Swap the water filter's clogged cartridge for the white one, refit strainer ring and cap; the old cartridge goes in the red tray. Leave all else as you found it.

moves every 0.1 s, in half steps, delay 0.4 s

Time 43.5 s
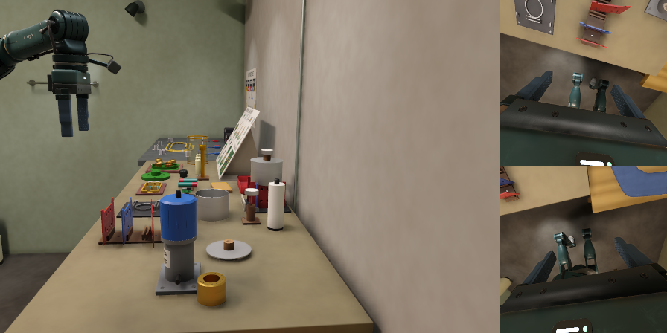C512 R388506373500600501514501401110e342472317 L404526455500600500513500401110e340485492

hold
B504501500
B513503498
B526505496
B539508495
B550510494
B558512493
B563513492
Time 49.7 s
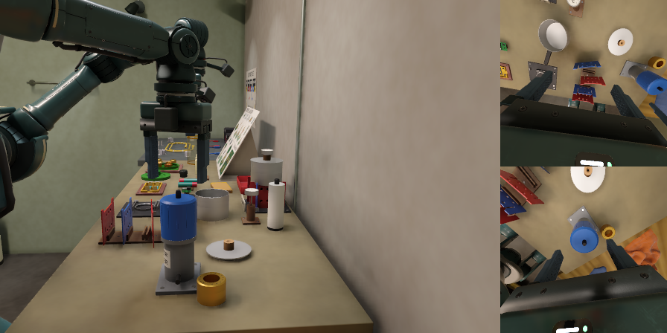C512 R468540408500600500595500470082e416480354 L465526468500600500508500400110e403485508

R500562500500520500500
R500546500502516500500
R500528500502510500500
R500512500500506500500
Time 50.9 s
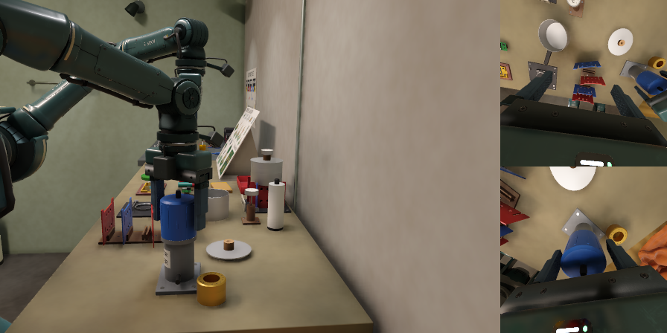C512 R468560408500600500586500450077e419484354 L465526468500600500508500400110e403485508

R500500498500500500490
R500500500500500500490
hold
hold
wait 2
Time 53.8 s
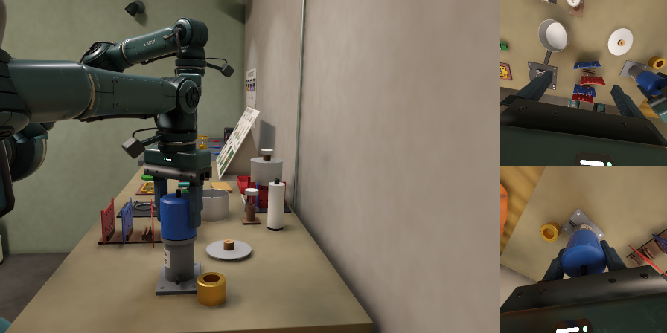C512 R468560407500600501408500539061e430504342 L465526468500600500508500400110e403485508

R500496502498388498500
R500496502498388498500
R500496502498388498500e505508503
R500496502498388498500
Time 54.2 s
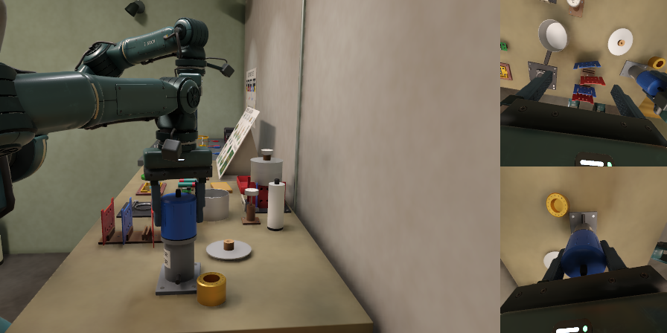C512 R468560407500600501408500461061e431507341 L465526467500600500508500400110e403485508

R500496502498388498500
R500496502498388498500
R500496502500392498500
R500492502500416498500e500500502
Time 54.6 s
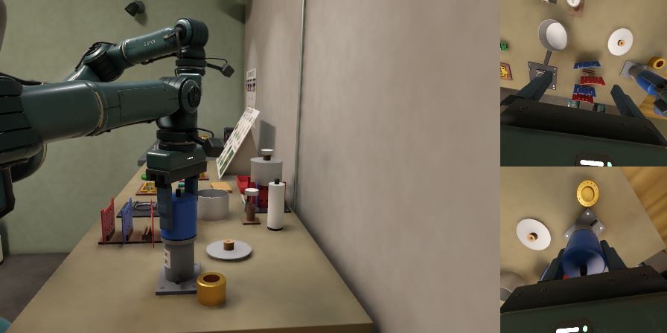C512 R468559407499600501464501407061e433511341 L465526467500600500508500400110e403485508

R500488502500446498500
R500488502500474498500
hold
hold
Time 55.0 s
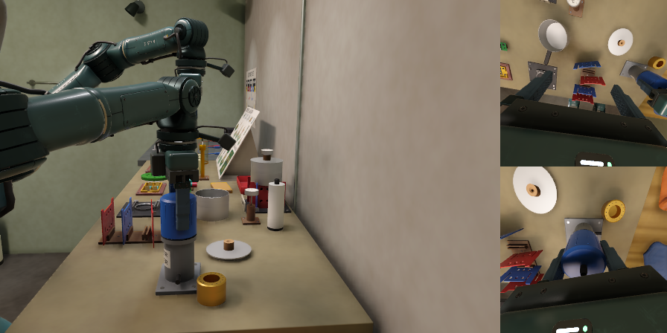C512 R468559407499600500541501409061e434514341 L465526468500600500508500400110e403485508

R498500500500500500500
hold
hold
hold
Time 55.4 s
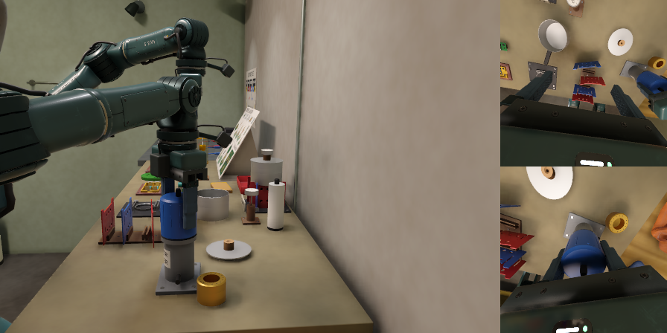C512 R468559407499600500563501422061e434514341 L465526468500600500508500400110e403485508

R498500500500500500512
hold
R500500500
hold
R500500500500502500500
R500500500500514498500
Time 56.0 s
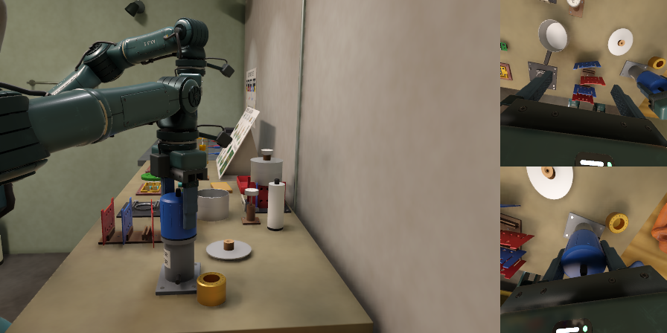C512 R468559407499600500563501422065e434514341 L465526468500600500508500400110e403485508

R500500500500530498500
R502502500500560500500
R502502500500590500500
R500500500500608500500
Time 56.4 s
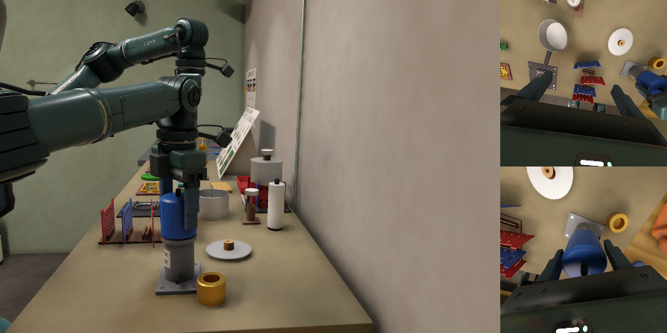C512 R468559407499600500562501421073e434514341 L465526468500600500508500400110e403485508

R498500500500612500500e494482501
R500500500500612500500
R500500500500612498500
R500500500500612498500
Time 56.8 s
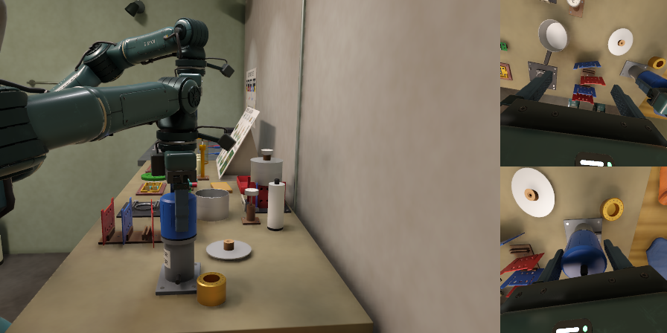C512 R468560407500600500517500401073e434513341 L465526468500600500508500400110e403485508

R500500500502612500500
R500500500502612500500e495482503
R500500500500612500500
R500500500500612500500
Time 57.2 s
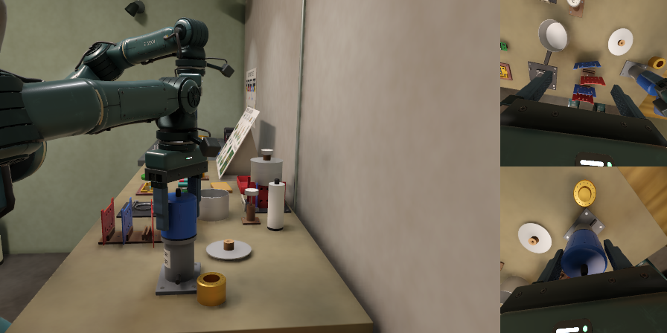C512 R468560407500600500449500414073e433510342 L465526468500600500508500400110e403485508

R500500500500614500500
R500498500500612498500e491478504
R500500500500612498500
R500500500500612500500
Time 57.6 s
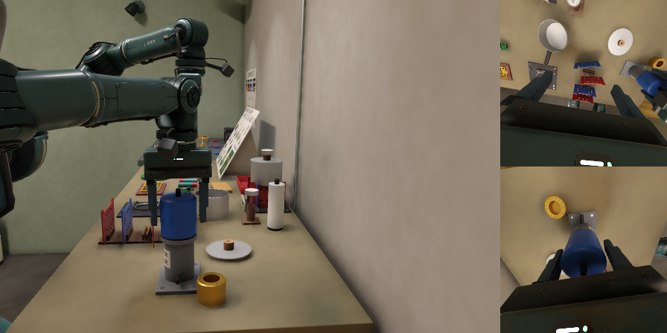C512 R468560407500600500401500488073e431507342 L465526468500600500508500400110e403485508

R500500500500612500500
R500500500500612500500e489474508
R500500500500612500500
R500500500500614498500
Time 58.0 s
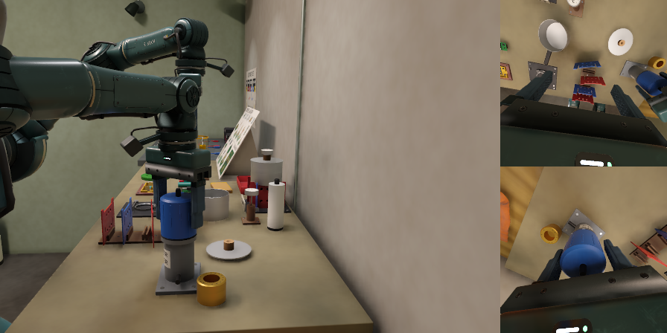C512 R468559407500600500417500555073e430503343 L465526468500600500508500400110e403485508

R500500500500614498500
R500500500500612500500
R500500498500612500500
R500500500500612500500e484474513
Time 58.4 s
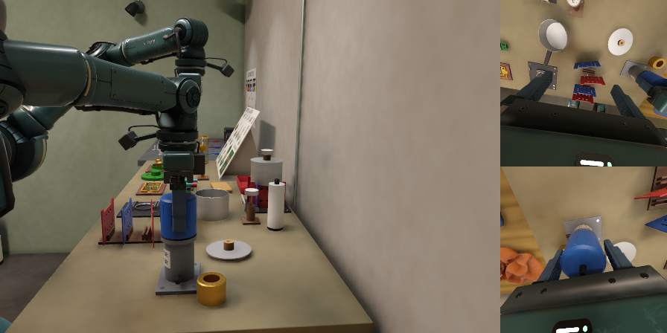C512 R468559407500600500493500600073e428498344 L465526468500600500508500400110e403485508

R500500500500612500500
R500500500500612500500
R500500498500610500500
R500500500500594500500
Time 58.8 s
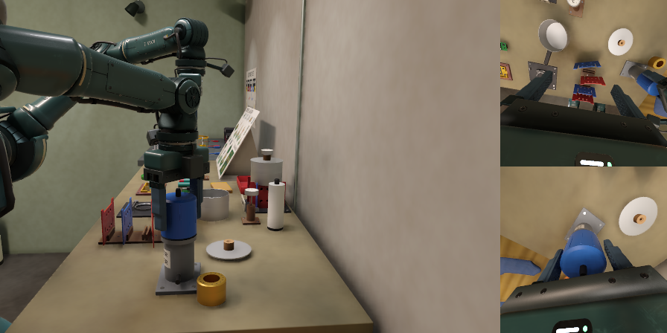C512 R468560407500600500568500574073e426494346 L465526468500600500508500400110e403485508

R500500500500572500500
R500500500500542500500
hold
hold
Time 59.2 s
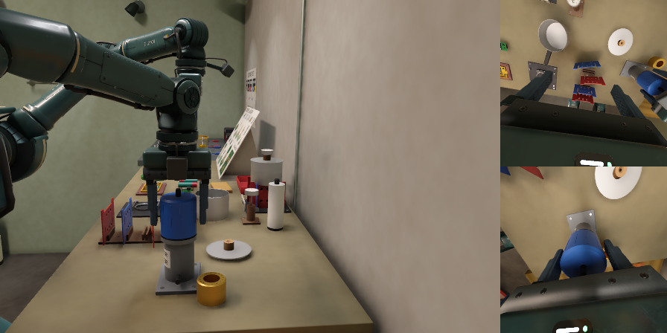C512 R468559407500600500600500504073e423489349 L465526468500600500508500400110e403485508

R500500500500500500460
R500500500500500500460
R500500500500500500460
R500500500500498500460
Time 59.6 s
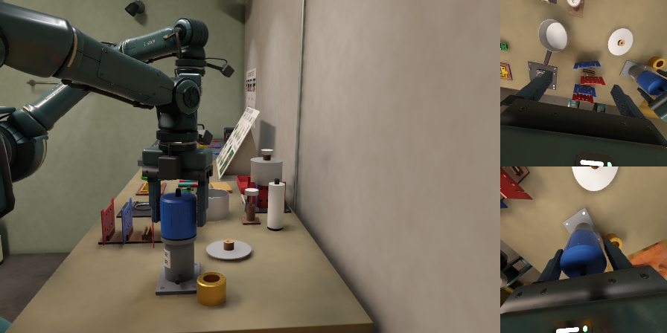C512 R468559407500600500598500478073e421487351 L465526468500600500508500400110e403485508

R500500500500498500490
R500500500500488500490
R500500500500470500490
R500500500500440500500
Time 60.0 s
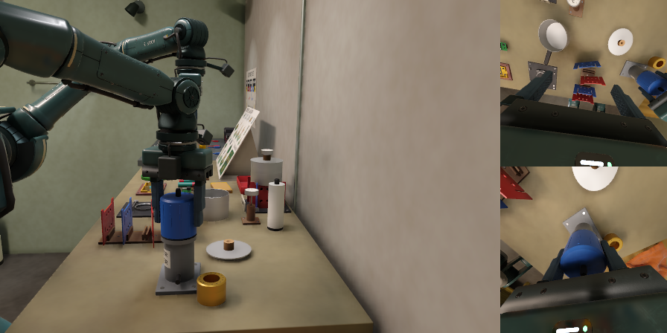C512 R468559407500600500598500478062e421487351 L465526468500600500508500400110e403485508

R500500500500410500500
R500500500500394500500e512518487
R500500500500390500500
R500500500500388500500
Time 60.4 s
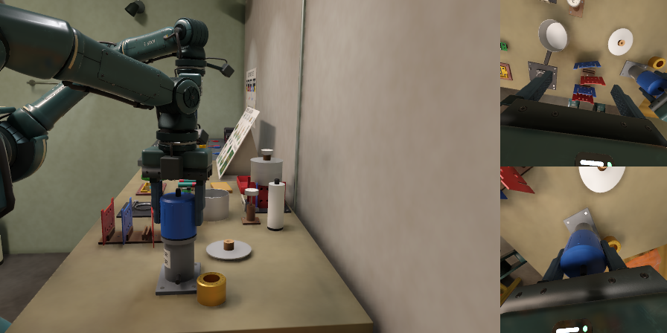C512 R468559407500600500599500488062e422487350 L465526468500600500508500400110e403485508

R500500500500388500500
R500498500500388500500
R500498500500390500500
R500498500500390500500
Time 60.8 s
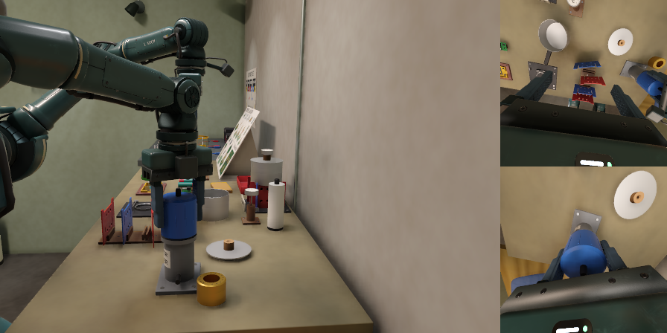C512 R468559407500600500578500563062e424491347 L465526468500600500508500400110e403485508

R500498500500388500500e509516496
R500498500500388500500
R500498500498390500500
R500498500498390500500
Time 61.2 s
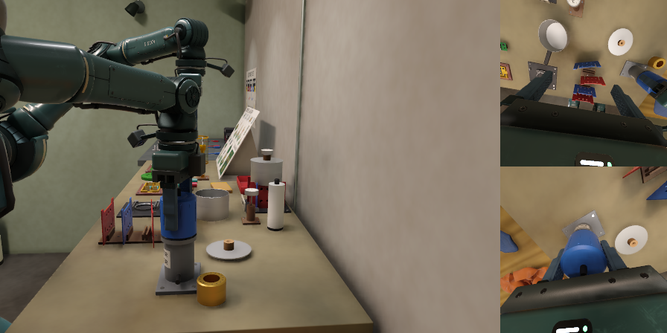C512 R468559407500600500509500600062e427497344 L465526468500600500508500400110e403485508

R500498500498388500500
R500498500498388500500e506514499
R500498500498390500500
R500498500498390500500
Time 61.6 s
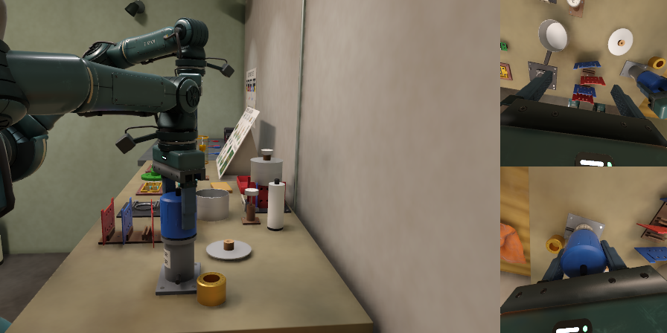C512 R468559407500600500435500576062e429501343 L465526468500600500508500400110e403485508

R500498500498388500500
R500498502498388500500e504512501
R500498502498390500500
R500498502498390500500
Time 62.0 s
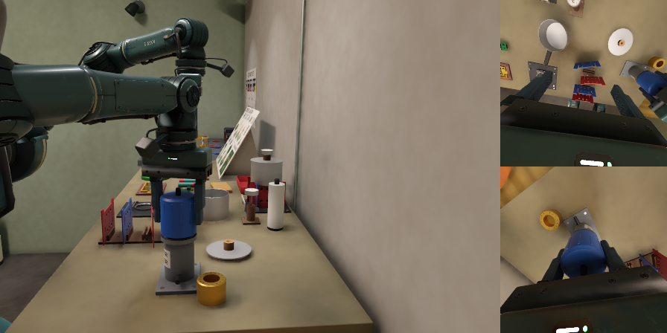C512 R468559407500600501400500506062e431505342 L465526468500600500508500400110e403485508

R500498502498388500500
R500498502498388500500e504510501
R500498502498388500500
R500498502498388500500
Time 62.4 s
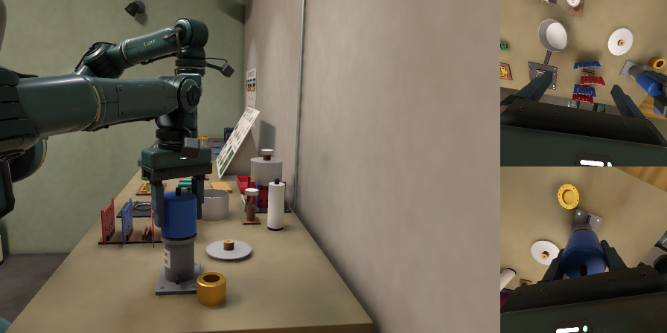C512 R468559407500600501426500433062e432509341 L465526467500600500508500400110e403485508

R500498502498388498500
R500498502498390498500e503506504
R500496502498392498500
R500494502500412498500
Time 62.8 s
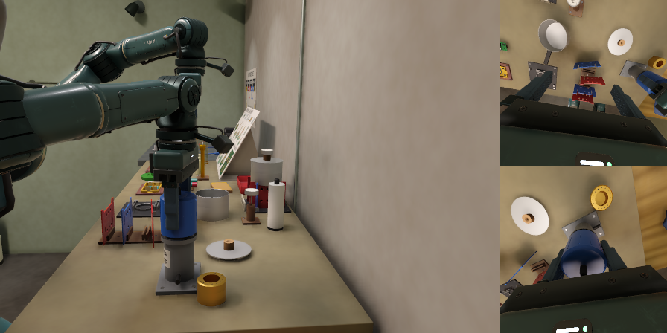C512 R468559407500600501497501400062e433512341 L465526467500600500508500400110e403485508

R500490502500440498500
R500488502500468498500
hold
hold
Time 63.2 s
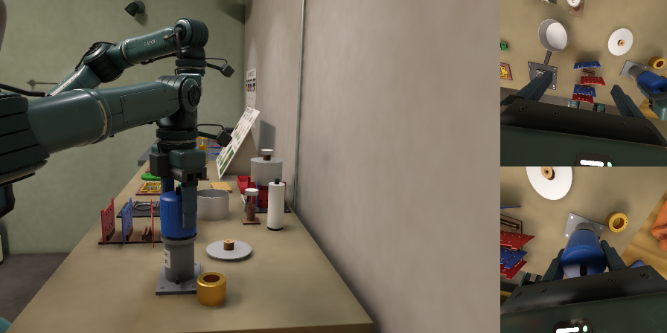C512 R468559407499600501568501427062e434514341 L465526468500600500508500400110e403485508

R498500500500500500500
hold
hold
hold
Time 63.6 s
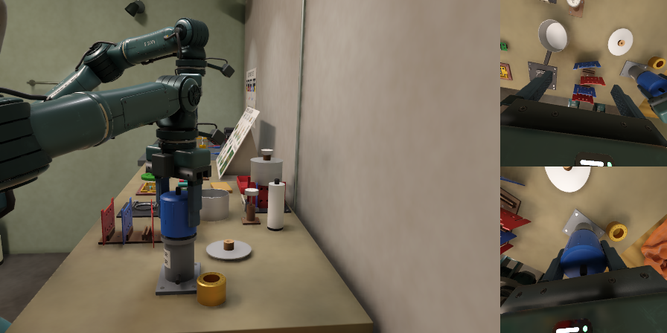C512 R468559407499600501582501442062e434515341 L465526468500600500508500400110e403485508

R498500500500500500512
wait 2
R500500500
hold
R502500500500510500500
R502500502500526498500
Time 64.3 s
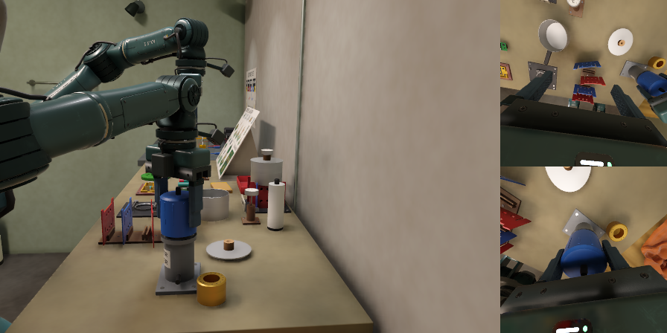C512 R468559407499600501582501442071e434516341 L465526468500600500508500400110e403485508

R502502502500552498500
R500502502500580500500
R500500500500598500500
R500500500500604500500
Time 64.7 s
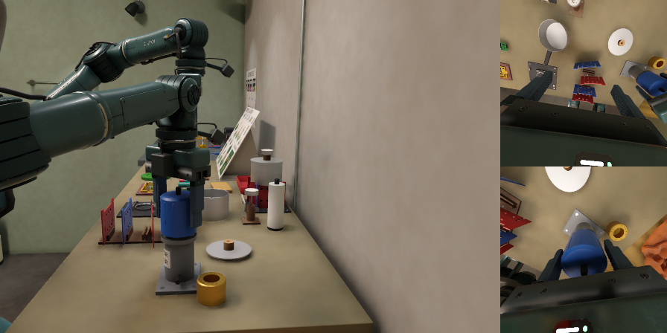C512 R468559407499600501580501440074e434515341 L465526468500600500508500400110e403485508

R500500500500604500500e494484499
R500500500500604500500
R500500500500604500500
R500500500500604500500
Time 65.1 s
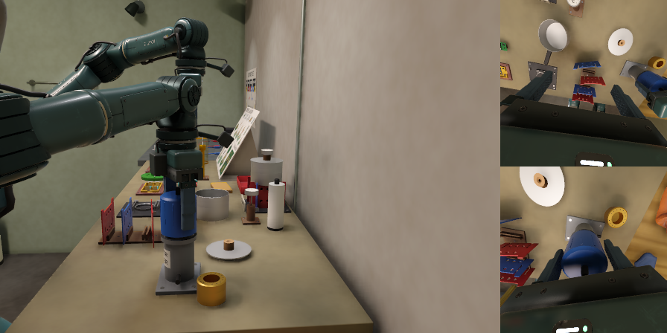C512 R468559407500600500540500408074e434514341 L465526468500600500508500400110e403485508

R500500498500604500500
R500500498500606498500e494482499
R500500500500606498500
R500500500502604500500
